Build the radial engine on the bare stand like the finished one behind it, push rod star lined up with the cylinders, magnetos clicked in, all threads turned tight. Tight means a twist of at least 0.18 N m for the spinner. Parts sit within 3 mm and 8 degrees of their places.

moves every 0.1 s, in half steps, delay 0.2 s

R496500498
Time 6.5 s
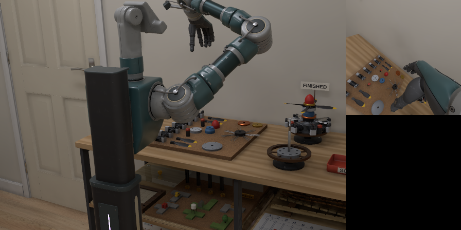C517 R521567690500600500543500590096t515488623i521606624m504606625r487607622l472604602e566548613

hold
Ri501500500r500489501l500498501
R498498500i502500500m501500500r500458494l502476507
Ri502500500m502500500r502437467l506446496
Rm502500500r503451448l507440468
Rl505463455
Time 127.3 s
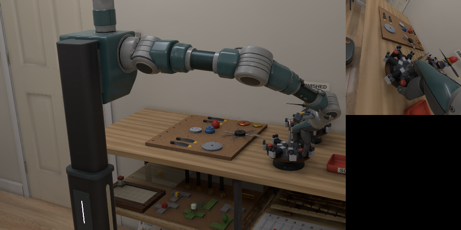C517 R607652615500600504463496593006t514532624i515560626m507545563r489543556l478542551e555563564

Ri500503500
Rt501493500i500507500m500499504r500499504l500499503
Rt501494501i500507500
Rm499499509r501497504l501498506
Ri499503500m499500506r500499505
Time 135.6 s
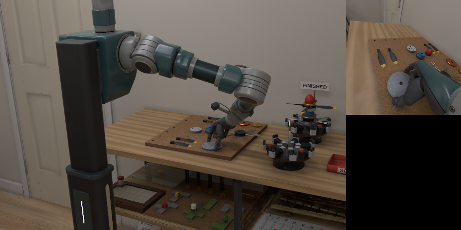C517 R532664672462592491476499597052t517500624i515592625m506543568r490540560l479540554e557583581

Rm500500497r500501498l500501498
R496500496
R496488496m500501498r500501498
R500466496l500501499
R508440495
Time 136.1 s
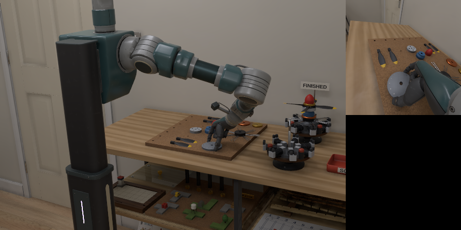C517 R532664672462592491476499597052t516501625i515592625m506543564r490541557l478541552e557583581

R525422484i501485500m500501499r499502499
R548412472
R571414457
R590426447
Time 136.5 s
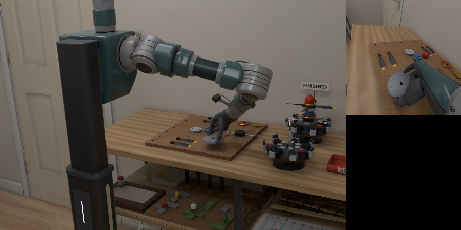C517 R534656671462592491476500597052t515501625i515592625m506544563r490542556l478542551e558577577

R599438441
R603444438
R603448438498498498500
R603448438
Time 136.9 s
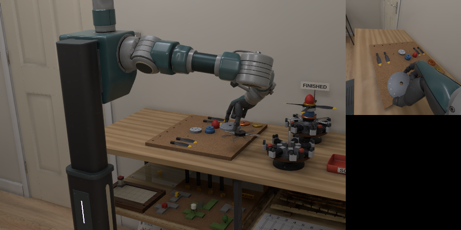C517 R550640661463592491476500597053t515501624i515592625m506545562r490543556l478542551e556567568

R603448438
R603450436500500500500
R599452439
R590458445
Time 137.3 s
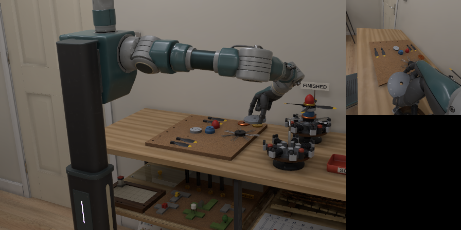C517 R574628647463593490475500597053t515501624i515592625m506545562r490543556l478542551e555562565

R576470452
R561482461t502515500
R540496473e514512533
R519510487
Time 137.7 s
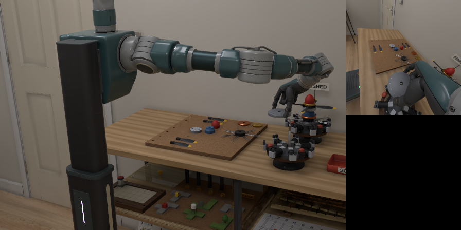C517 R594620636463593491475499597053t515501624i515592625m506545562r490543556l478542551e557564569

R504512496
R496510498498500498500
hold
hold
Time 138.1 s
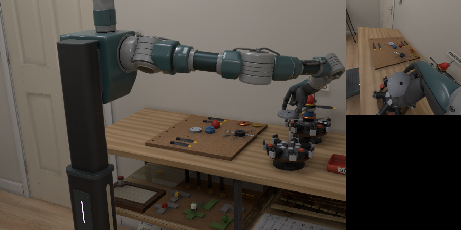C517 R601621632463593491475500597053t516501624i515591625m506545562r490543556l478542551e558566573

hold
R498504496502500502500
R501510492504500504500
R499512492
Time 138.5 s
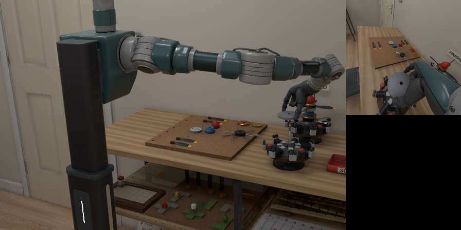C517 R600621632464593490475500597053t516501624i515591625m506545562r490543556l478542551e558566572

R496510496
R496508500
R496506500t500515501
R496506500
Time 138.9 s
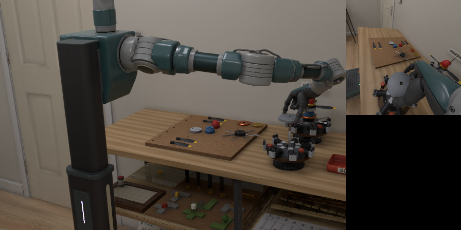C517 R601624631462592492475498597053t516501624i515591625m506545562r490543556l478542551e558567573

R496504500
R496502500
hold
hold
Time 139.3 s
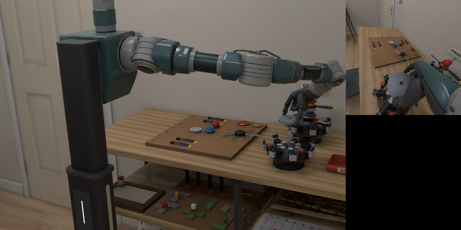C517 R601625631462592492475498597053t516500625i515591625m506545562r490543556l478542551e558568574

hold
hold
hold
R496496498
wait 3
R494510500
R494530500
R494546500
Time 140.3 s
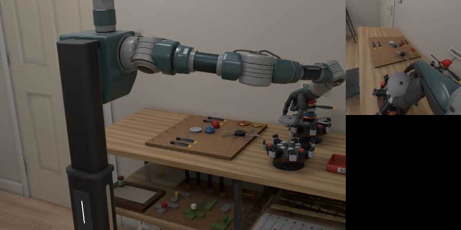C517 R601625631462592492475498597053t516500625i515591625m506545562r490543556l478542551e558568574

R496550500
R494552500
R494552498
R494550498
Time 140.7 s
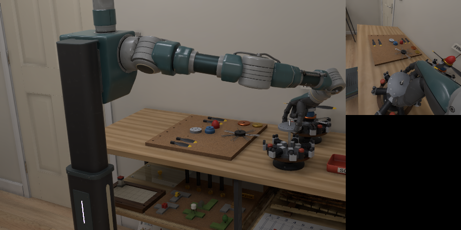C517 R601632631462592492475498597053t516501625i515591625m506545562r490543556l478542551e559571575

R494550498
R494542500
R494526500
R494512500
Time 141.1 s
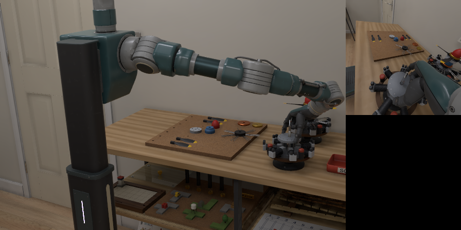C517 R601643631462592492475498597053t515501625i515592625m506545562r490543556l478542551e559575579

R496504498
hold
R496498500
hold
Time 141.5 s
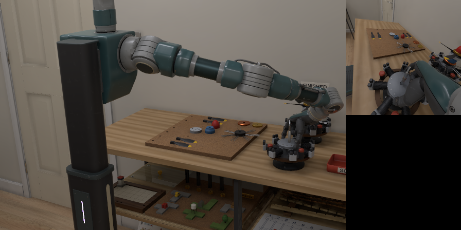C517 R601648631462592492475498597053t515501625i515592625m506545562r490543556l478542551e559578580

hold
Rt500507501i500493501
R494496500t499500500i500499500
Rt500499500i500501500
R496494498t500499500i500502500
R496492498t501498500i500502500
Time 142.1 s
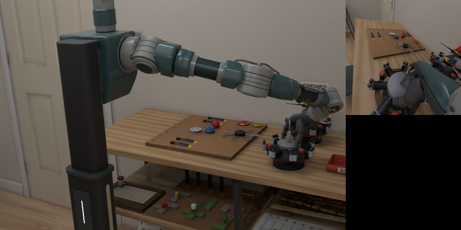C517 R601648632462592492475498597055t514499624i515593625m506545562r490543556l478542551e559578580

R496490500t500498500i500502500
R496484500t500492500i500508500m500499504r500498504l501498502
R496476500t500494500m500498507l501497503
R496468500m500499508r500498507l500498505
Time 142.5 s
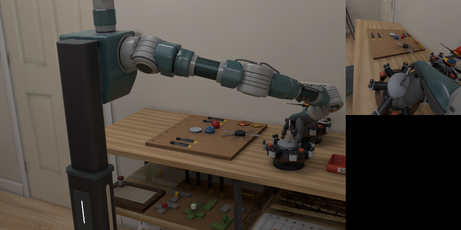C517 R600647631462592492475498597059t515497624i514596625m506545562r490543556l478542551e559577580

R496466500i501500500m500500506r500500504
R496476500m500500505r500500504l501500503
R496490500l501500502
Rr500500502l501500502
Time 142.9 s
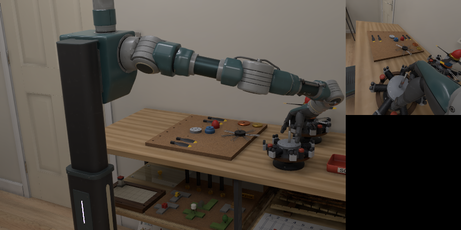C517 R601641631462592492475498597065t515492624i515600625m506544572r490541563l478539556e559575578

Rr500500502
Rl500500501
Rt500499500i501503499m500500504
Rt500498500i504504499m499505523
Rt500497499i506506499m499528544r500499500
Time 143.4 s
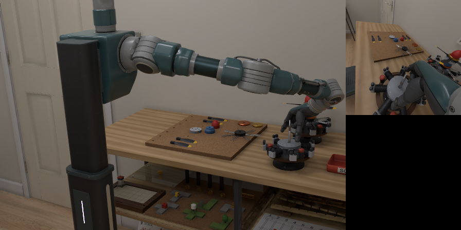C517 R601641631462592492475498597065t515492624i515600626m506543574r490541565l479539559e559574578

Ri507506498m500552543
Rm501554525
Rm501533506
Rm501516500
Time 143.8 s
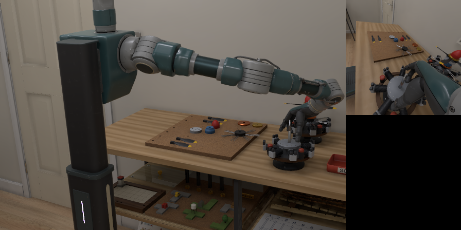C517 R601641631462592492475498597083t515489623i522604625m505570619r490540566l478539559e559574578

hold
hold
hold
hold
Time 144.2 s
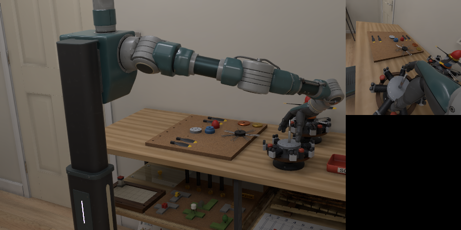C517 R601641631462592492475498597096t515488623i524606624m506606626r490540566l478539559e559574578

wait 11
R496486500t500510502i500489502m500494500
R496470500t500515502i500484502m500489500
R494446502500502496500t500514501i500485501m500489500
R491426507500504494500t500508500i500496500m500489500
R484406521501506492500t500501500i500498500m500495500
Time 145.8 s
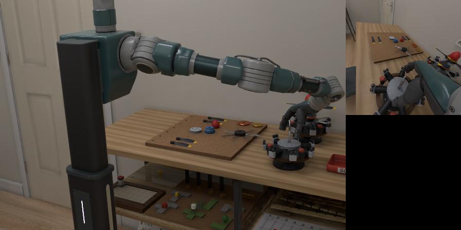C517 R601638632462592492475498597080t515500625i524593626m506598626r490540566l478539559e559573577

R477402540503508490500t500501500m500495500
R460432571503510486500t500504500i500498500m500499500
R448476598503512484500t501518499i499492500m500493499r500500498l501501499
R441520610501512484500t500500499i500499500m500498500r500500501l500500501
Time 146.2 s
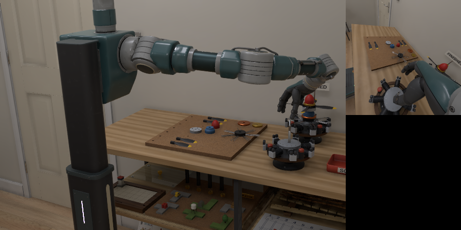C517 R598622636467594493479499598071t515504625i524589626m506591626r490540566l478539559e557565569

R444546608501512484500r500500501l500500501
R444560606503512484500
R444562606503512482500m500501500
R442560606501512482500e512534549
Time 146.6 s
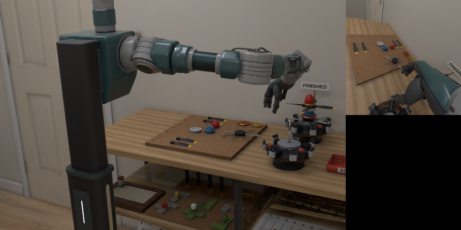C517 R587624660478598497488500599065t515507624i524587626m506587625r490540566l478539560e557565570

R442560606501512482500i500501500
R444560606501510484500
R444560604501510486500
R449558596501510486500
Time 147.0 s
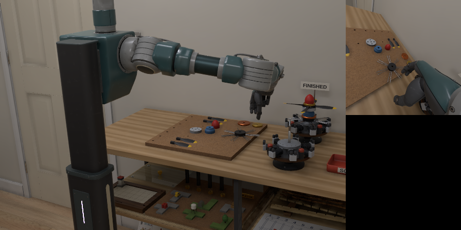C517 R578635679488599499496500600067t515505624i524588626m506588625r490540566l478539560e559572579

R453554585501508488500
R463550565499506492500
R474542546498504494500
R484534523
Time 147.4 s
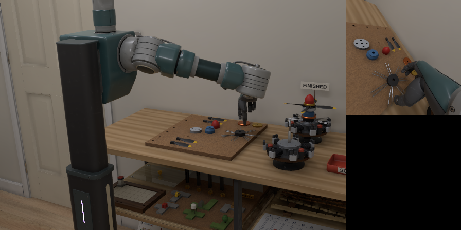C517 R567649701498600500502500600068t515505624i524588626m506588625r490540566l478539560e560582595

R491526507
hold
R498504500
hold
